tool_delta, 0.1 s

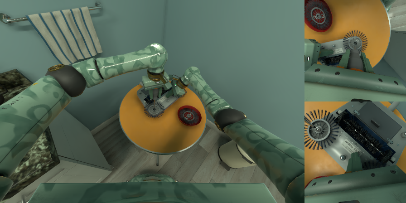R 106 523 458, -51 86 3, -12 -11 99, 0. L 15 396 348, 1 100 -2, -95 0 -30, 32. Base. Head 0 52. Camera 1334, 0 79 62, 100 0 0

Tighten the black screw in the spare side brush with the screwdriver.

R496499506500499500501 L498498499501500441468 B500500500
